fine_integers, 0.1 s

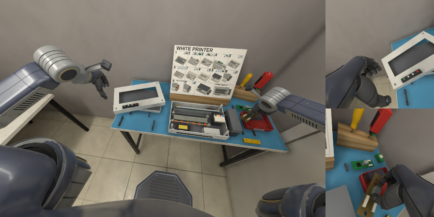R 529 -447 917, 1 1 -100, 62 -79 0, 7, tips 17 30 124, 17 60 126, 6 45 63, -10 43 56, -22 42 51. L 442 335 1072, 4 -4 -100, -92 -38 -2, 68, tips 15 -5 124, 21 -88 126, 3 -88 126, -12 -88 122, -27 -90 109. Base. Camera 107 11 1431, 59 9 -80, 15 -99 0
52904,-44748,91667,-29619,-10272,-209,734,1665,2984,12421,1650,5951,12563,639,4485,6273,-1025,4301,5604,-2201,4198,5099,44163,33504,107203,26030,-17450,845,6794,1534,-492,12418,2104,-8782,12551,347,-8789,12558,-1235,-8846,12177,-2737,-9020,10887,0,0,0

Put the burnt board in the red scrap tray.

52424,-47783,90998,-30618,-6719,-71,0,1840,4400,12013,1840,4510,12058,638,4486,6262,-1059,4254,5564,-2163,4194,5094,44148,33487,107220,26031,-17450,847,6815,1535,-452,12417,2101,-8798,12551,350,-8805,12560,-1240,-8862,12178,-2756,-9113,10885,15,-10,0
